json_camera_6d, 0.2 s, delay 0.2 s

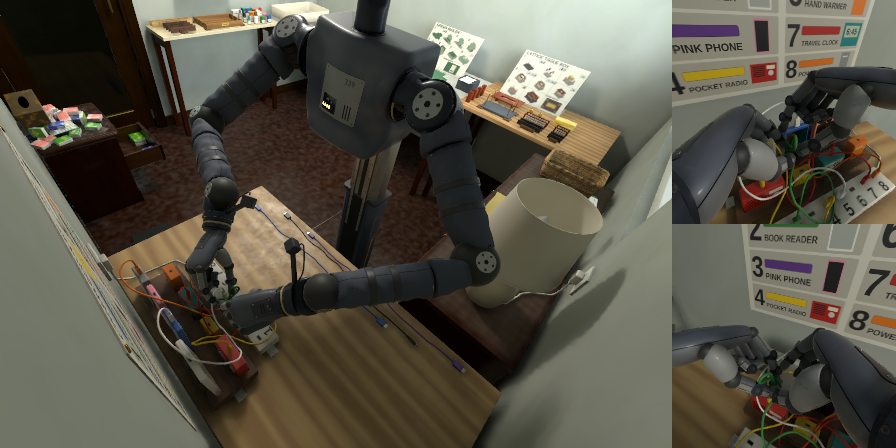R -240 150 680, 30 92 27, -53 39 -75, 14, tips 15 27 124, 15 69 125, 6 43 74, -10 41 65, -21 39 59. L -226 170 692, -60 16 78, 75 -23 62, 0, tips 15 -40 124, 16 -61 125, 7 -44 66, -10 -42 59, -22 -41 53. Base. Camera 856, 12 -68 -72
{"right": {"position": [-0.240, 0.150, 0.680], "rotation": [0.794, -0.083, -0.602, -0.529, 0.393, -0.752], "gripper": 0.014, "thumb": [0.015, 0.027, 0.124], "index": [0.015, 0.069, 0.125], "middle": [0.006, 0.043, 0.074], "ring": [-0.010, 0.041, 0.065], "little": [-0.021, 0.039, 0.059]}, "left": {"position": [-0.226, 0.170, 0.692], "rotation": [-0.276, -0.961, -0.021, 0.748, -0.228, 0.623], "gripper": 0.000, "thumb": [0.015, -0.040, 0.124], "index": [0.016, -0.061, 0.125], "middle": [0.007, -0.044, 0.066], "ring": [-0.010, -0.042, 0.059], "little": [-0.022, -0.041, 0.053]}, "base": [0.000, 0.000, 0.000]}

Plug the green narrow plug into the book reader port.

{"right": {"position": [-0.244, 0.146, 0.681], "rotation": [0.794, -0.083, -0.602, -0.529, 0.393, -0.752], "gripper": 0.013, "thumb": [0.015, 0.027, 0.124], "index": [0.015, 0.067, 0.125], "middle": [0.006, 0.043, 0.073], "ring": [-0.010, 0.041, 0.065], "little": [-0.021, 0.039, 0.059]}, "left": {"position": [-0.226, 0.171, 0.692], "rotation": [-0.276, -0.961, -0.021, 0.748, -0.228, 0.623], "gripper": 0.000, "thumb": [0.016, -0.043, 0.123], "index": [0.016, -0.057, 0.124], "middle": [0.007, -0.044, 0.067], "ring": [-0.011, -0.041, 0.059], "little": [-0.021, -0.041, 0.054]}, "base": [0.000, 0.000, 0.000]}
